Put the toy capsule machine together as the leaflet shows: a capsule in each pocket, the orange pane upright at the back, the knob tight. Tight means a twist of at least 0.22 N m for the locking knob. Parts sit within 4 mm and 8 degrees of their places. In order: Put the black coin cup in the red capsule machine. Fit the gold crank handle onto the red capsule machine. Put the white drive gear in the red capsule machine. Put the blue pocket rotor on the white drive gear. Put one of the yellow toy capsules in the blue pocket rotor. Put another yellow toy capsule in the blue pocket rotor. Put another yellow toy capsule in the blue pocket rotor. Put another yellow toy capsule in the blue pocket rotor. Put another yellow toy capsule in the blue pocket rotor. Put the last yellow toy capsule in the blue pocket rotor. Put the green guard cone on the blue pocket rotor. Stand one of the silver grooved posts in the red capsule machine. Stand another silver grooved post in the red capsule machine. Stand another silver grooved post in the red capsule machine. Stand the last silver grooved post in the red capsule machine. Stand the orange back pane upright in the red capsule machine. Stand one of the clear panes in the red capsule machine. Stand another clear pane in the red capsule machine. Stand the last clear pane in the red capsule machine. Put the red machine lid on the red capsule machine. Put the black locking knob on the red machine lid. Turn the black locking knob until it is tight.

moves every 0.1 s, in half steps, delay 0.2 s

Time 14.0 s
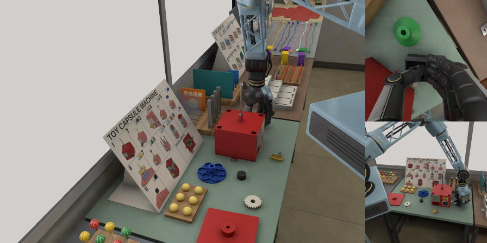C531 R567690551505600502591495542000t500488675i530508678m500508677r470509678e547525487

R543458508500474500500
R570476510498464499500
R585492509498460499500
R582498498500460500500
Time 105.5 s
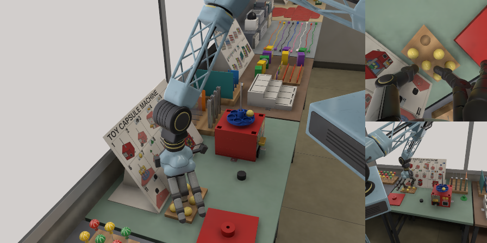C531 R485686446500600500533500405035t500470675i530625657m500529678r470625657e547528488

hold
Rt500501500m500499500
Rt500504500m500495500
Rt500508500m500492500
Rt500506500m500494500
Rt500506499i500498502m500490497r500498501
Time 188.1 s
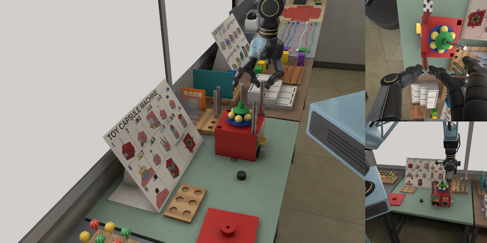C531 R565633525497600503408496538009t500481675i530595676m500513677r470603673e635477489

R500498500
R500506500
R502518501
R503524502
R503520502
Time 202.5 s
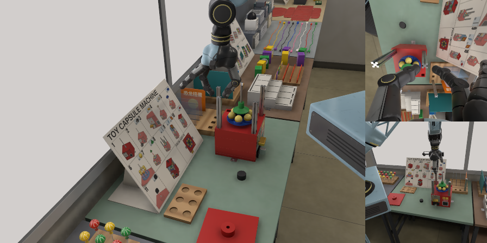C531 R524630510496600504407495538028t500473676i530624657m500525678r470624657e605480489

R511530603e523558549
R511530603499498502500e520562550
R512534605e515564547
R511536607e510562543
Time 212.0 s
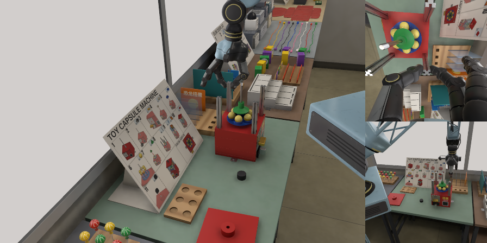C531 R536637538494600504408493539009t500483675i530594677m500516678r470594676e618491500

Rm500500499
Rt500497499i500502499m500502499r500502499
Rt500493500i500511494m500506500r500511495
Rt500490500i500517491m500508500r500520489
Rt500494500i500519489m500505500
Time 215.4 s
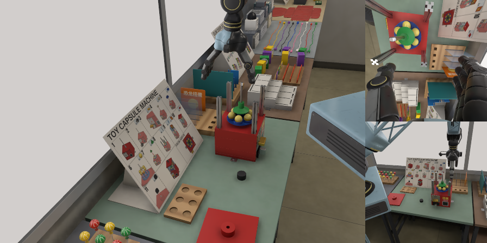C531 R535629540494600504406493532148t500412676i530585678m500584678r470585679e620488498

R481516530501472503500t500508500i500489500m500490500r500489500
R481518530501472503500t500506499i500489499m500489499r500490499
R482516531501472503500t500506499i500489499m500489499r500490499
R482516531499472502500t500506499i500489500m500489500r500490500
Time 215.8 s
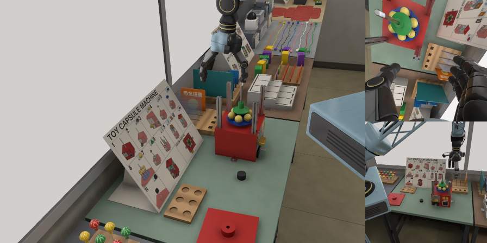C531 R531633546492600502401492513124t500423677i530572678m500571678r470572679e622497504

R481516533499472502500t500508499i500489500m500490500r500489500
R481518533502472501500t500509500i500488501m500489501r500488501
R481516530502472501500t500509500i500488500m500488500r500488500
R481514530501472503500t500510500i500488500m500488500r500488500
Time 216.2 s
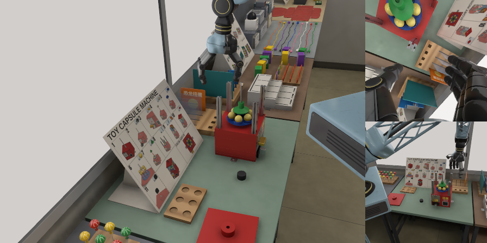C531 R527636553491600499401491493104t500431676i530559678m500558678r470560678e622506510

R481516530501472503500t500510500i500488500m500488500r500489500
R482518531499472502500t500510500i500488500m500489500r500489500
R481516530499472502500t500510500i500488500m500488500r500488500e493552521
R480516532501472503500t500510500i500488500m500488500r500488500e492550518
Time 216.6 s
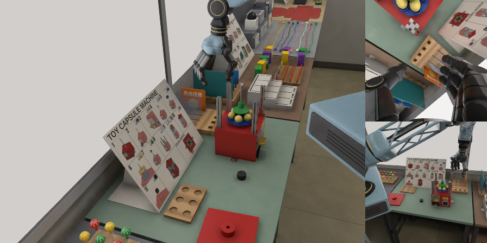C531 R523639559490599497404490472080t500441676i530545678m500544678r470546678e620515514

R481518533501472503500t500511500i500488500m500488500r500488500e487548515
R481516530499472502500t500512500i500488500m500488500r500488500e483548513
R481516530500474500500t500512500i500488500m500488500r500488500
R481516533500474500500t500512500i500488500m500488500r500488500
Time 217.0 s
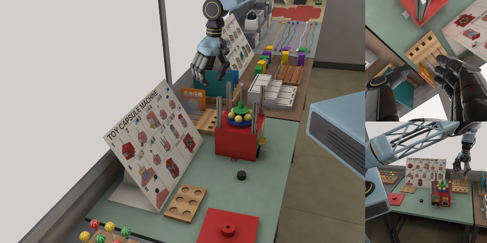C531 R518642566489599494412488454055t500452676i530531678m500531678r470532678e618525518

R480516532501472503500t500512500i500495500m500494500r500494500
R480516532501472503500t500512500i500495500m500495500r500494500
R482518531499472502500t500512500
R481516530500472500500t500512500
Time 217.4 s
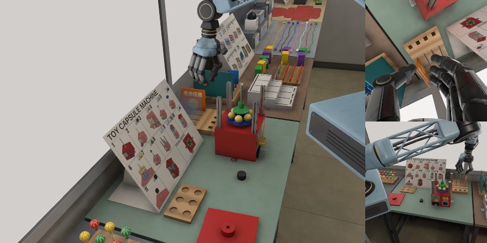C531 R514646572490599491423486437031t500465676i530520678m500519678r470521678e613535520

R480516532500472500500t500503499i500498499m500498499r500497499
R478516531500472500500t500509497i500494498m500494498r500494498
R480518532499472502500t500502500i500499500m500500499r500499500
R481516530501472503500t500504501i500501501m500501501
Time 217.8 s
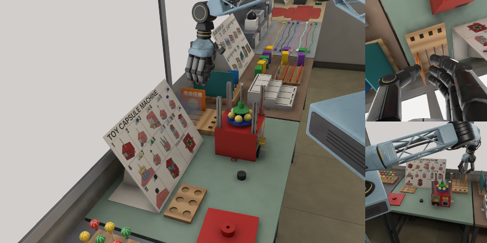C531 R510649579491599488438485423018t500476676i530517678m500517678r470517678e605545521

R482516531502472501500m500503501
R482514531500474500500t500505498i500498499m500498499r500498499
R481516526500476500500t500502500i500501500m500501500r500501500
R487512518500482500500
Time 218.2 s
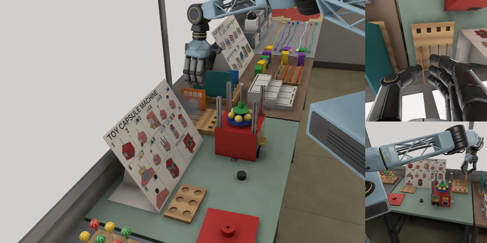C531 R506652585493599486455484412014t500479676i530516678m500516678r470516678e595554520

R495504509m500502501
hold
hold
hold
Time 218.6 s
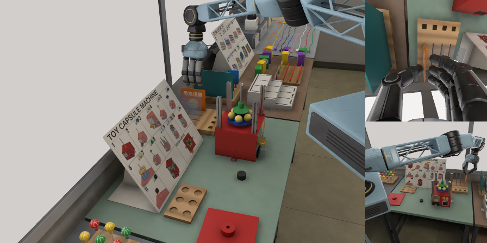C531 R504654588494599484464483408013t500481676i530517678m500517678r470516678e586562517

hold
R498516499
R495532497
R496538495
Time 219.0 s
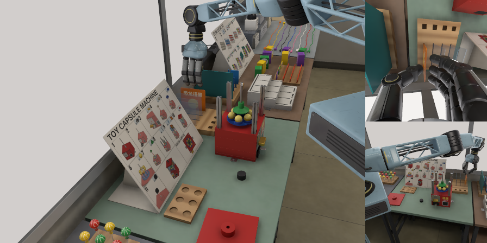C531 R504654588494599485464483408013t500481676i530517678m500517678r470517678e586561517

R497532496503500499500
R501528498
R500524500e497522501
R500516500
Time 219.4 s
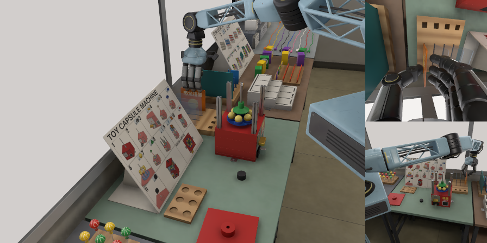C531 R503661588494599485464484408013t500481676i530517678m500517678r470517678e585565517

hold
hold
Rt500502500i500499500m500498500r500498500
Rt500505500i500495500m500495500r500495500
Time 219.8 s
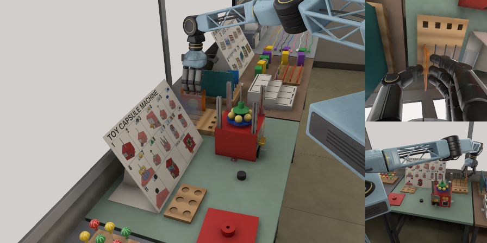C531 R503664588494599486464484408013t500481676i530517678m500517678r470517678e585568517

R500500500
Rt500505500i500495500m500495500r500495500
Rt500505500i500495500m500495500r500495500
Rt500505500i500495500m500495500r500495500
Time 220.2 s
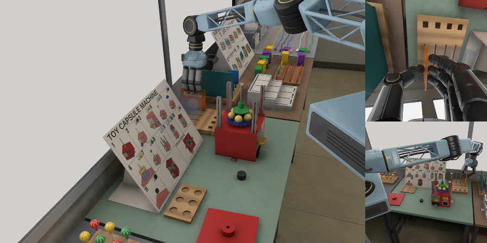C531 R503664588494599486464485408005t500485676i530513678m500513678r470513678e585567517

Rt500501500i500495500m500495500r500499500
Rt500509496i500496498m500496498r500495498
Rt500519490i500492495m500491495r500491495
Rt500526485i500489493m500488493r500487493
Rt500525486i500489494r500487494
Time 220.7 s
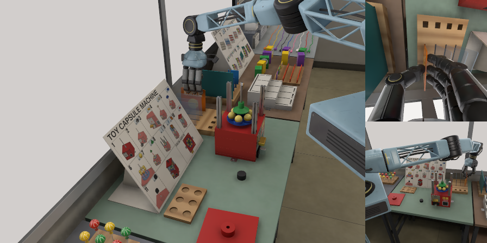C531 R503664588494599486464485408000t500487676i530509679m500509679r470510678e585567517

R500496500i500488495m500487494
R500478500
R502458501500502500500
R507440499500512500500
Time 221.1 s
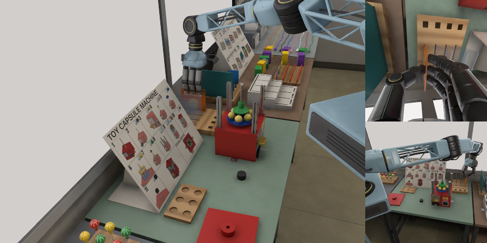C531 R503664588494599486464484408000t500489675i530509677m500509677r470509677e585568517

R512434495500528500500
R524424486498548499500
R533416477498562499500e584408513
R540410474498570499500e590402507
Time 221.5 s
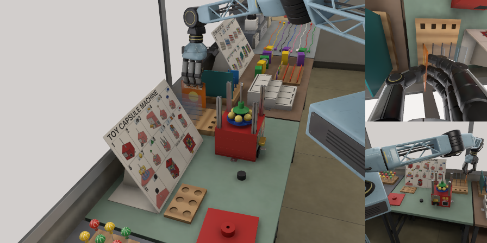C531 R504654587493599487455485412000t500489675i530509677m500509677r470509677e590559518

R542412471498574499500
R537420468496576500500
R531432465496576500500
R526442462496574500500
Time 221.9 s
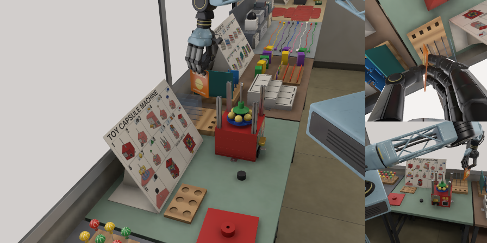C531 R511637583489599491420486442000t500489675i530509677m500509677r470509677e607538520

R522450462497574498500e534416473
R520454461497574498500
R517458461496574500500
R515460460497574501500
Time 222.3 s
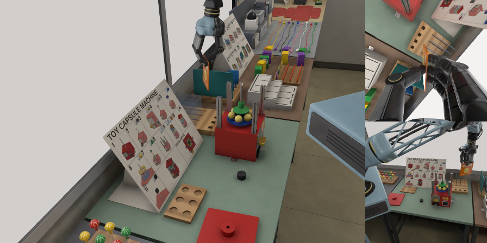C531 R517625575486599497401486491000t500489675i530509677m500509677r470509677e616519515

R515464458497576501500e499420456
R513464457496576500500e492424454
R512468458496574500500e485428453
R509468459498574499500e478428449
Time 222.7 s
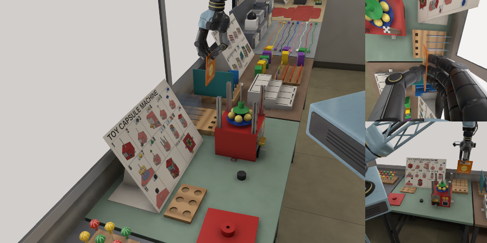C531 R521617567486599503411486543000t500489675i530509677m500509677r470509677e618501507

R510470458498574499500
R510470458497574501500
R508472457497574501500
R508474457497574501500
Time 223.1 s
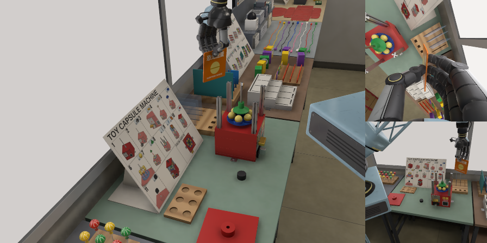C531 R523611559489599508445487583000t500489675i530509677m500509677r470509677e614486496

R507474456497574501500e467450445
R507474458499574502500e469456446
R507476458499576502500e466458446
R507478458498576499500e466462446
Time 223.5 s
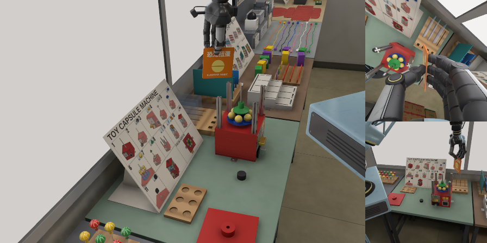C531 R525606550494599511495488599000t500489675i530509677m500509677r470509677e607474484

R506478460498574499500
R506480460499574502500
R508480461499574502500
R508482461500574500500
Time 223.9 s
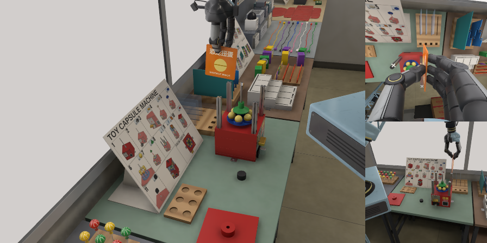C531 R527601541500599513547489588000t500489675i530509677m500509677r470509677e601466473

R506482464500574500500e474482460
R504486464500574500500e477486467
R505488466500574500500e478488469
R504494468502574501500e475492472
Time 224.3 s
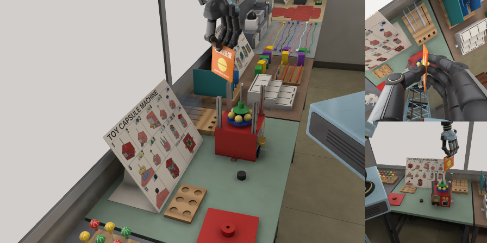C531 R529597534505599512585489552000t500489675i530509677m500509677r470509677e595461463

R505498471502576501500e477494476
R505504475500574500500
R505512480500570500500
R502526488501554498500
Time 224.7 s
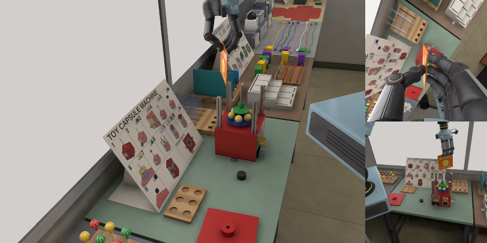C531 R530596527510599509599490501000t500489675i530509677m500509677r470509677e591459457

R501532494501534498500
R501522498500516500500
R503508499
R503500499
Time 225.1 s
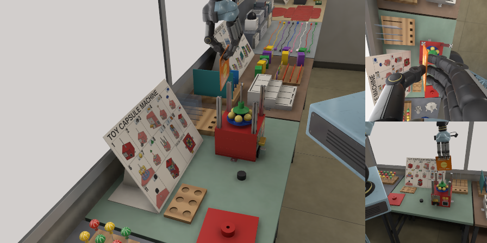C531 R530600524513599505592490463000t500489675i530509677m500509677r470509677e586461456

hold
hold
hold
hold
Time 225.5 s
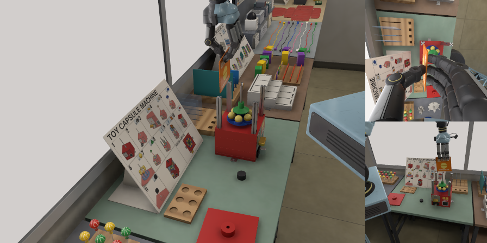C531 R531601524513599505591490460000t500489675i530509677m500509677r470509677e586461457

R502514501e486506501
R501526503499498497500e474512501
R497522498e474510497
R494508494e483502490
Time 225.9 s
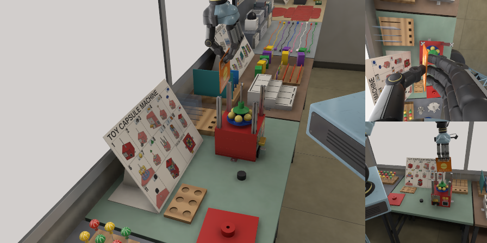C531 R531603524513599505591490461000t500489675i530509677m500509677r470509677e585461457

R494498494e489500491
R495500497
R490502497497500501500
R494504494495500502500
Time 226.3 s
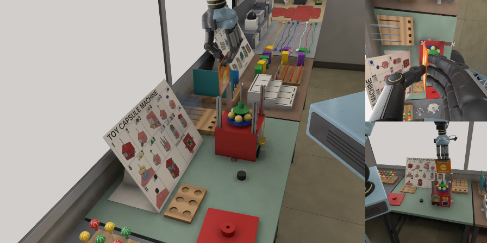C531 R530605523514599505592489461000t500489675i530509677m500509677r470509677e581462456

R501504503490500506500
R506508515486500508500
R511508522488500505500
R509504517492500502500
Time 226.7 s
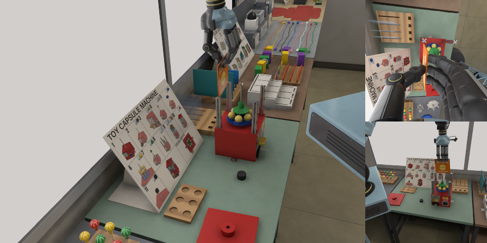C531 R529606523512599500592489462000t500489675i530509677m500509677r470509677e581463458

R509500505
R512502500
R510504499
R503506502
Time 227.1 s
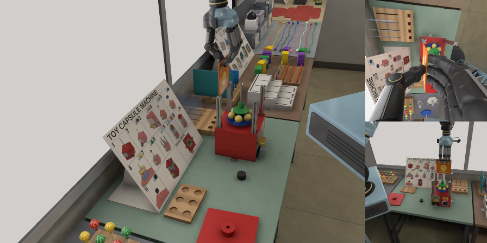C531 R531607525510599495592488463000t500489675i530509677m500509677r470509677e583465462

R497508501
R496510503
R496506503
hold
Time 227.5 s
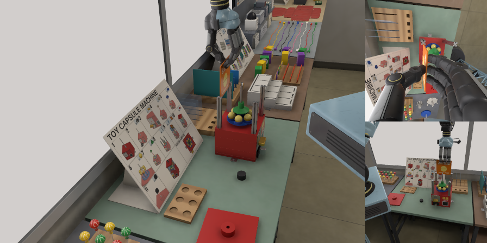C531 R531608525510599495592489463000t500489675i530509677m500509677r470509677e583466463

hold
hold
R500522500
R500546500
R500566500
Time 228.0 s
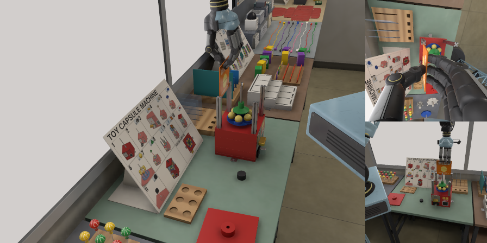C531 R531609526510599495592489463000t500489675i530509677m500509677r470509677e582466463

R500570500
R503572499
R503570499502500501500e481532530
R500558500e486526524
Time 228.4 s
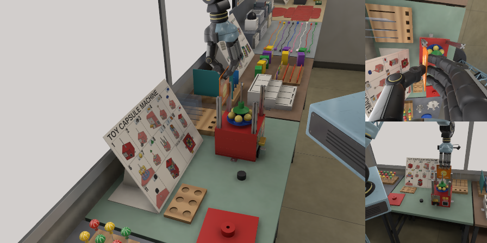C531 R531621526510599495592488463000t500489675i530509677m500509677r470509677e578471468

R500542500e490520517
R501528498
R501520498t500518491i500490496m500490496r500490496
R500512500t500506498i500497499m500497499r500496499
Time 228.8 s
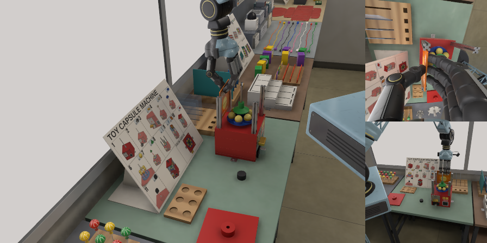C531 R531633526510599495592489463000t500489675i530509677m500509677r470509677e575477473

Rt500499500i500501500m500501500r500501500
R500500500
Ri500501500m500501500r500501500
Rt500500499
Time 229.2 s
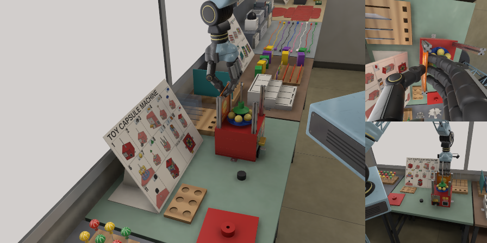C531 R531636526510599495592489462000t500488676i530510678m500510678r470510678e574479474

Rt500498499i500503499m500503499r500503499
Rt500495500i500505500m500506500r500506500
Rt500493500i500505500m500505500r500506500
Rt500495501
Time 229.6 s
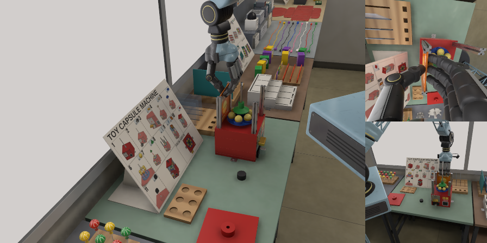C531 R531636526510599495592489462002t500486675i530512678m500512678r470511678e574479474

hold
hold
R500472500
R500448500500498500500
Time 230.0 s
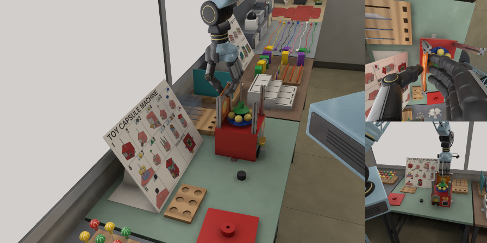C531 R531636526510599495592489462012t500481676i530517678m500516678r470517678e574479474

R499444502500482500500
R495464504500464500500
R486486513500440500500
R480498516500422500500e516508520
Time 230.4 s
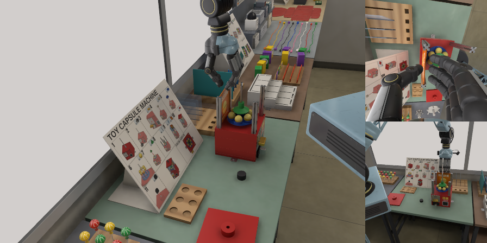C531 R531628526510599496594489467013t500480676i530517678m500516678r470517678e576475471

R478506519500414500500e516516529
R474508522500412500500e514518528
R471512523500410500500e513520530
R472514521500410500500
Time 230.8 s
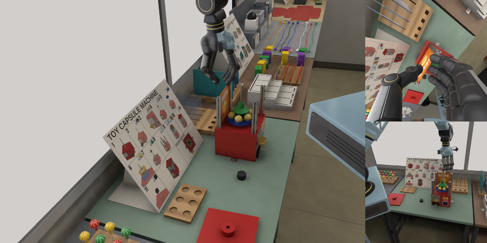C531 R527627529511599501598489516013t500480676i530517678m500516678r470517678e579476474

R473512524500410500500
R475514525500410500500
R473516524501410503500e529526539
R473516524501410503500e533530544
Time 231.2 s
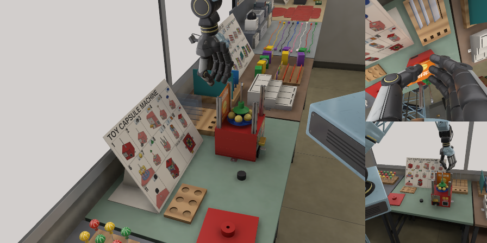C531 R521629534509599507569489572013t500480676i530517678m500516678r470517678e582480480

R475516525499410502500
R473516524500410500500
R472518525499412502500
R472518525501412503500e536548550
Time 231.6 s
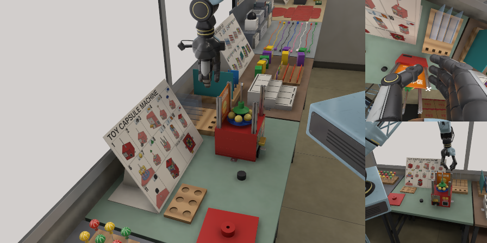C531 R515632539502600510511490599013t500480676i530517678m500516678r470517678e587486489

R474518526501412503500e538554551
R475518525500414500500e534556549
R476518523500416500500
R476518523499418502500
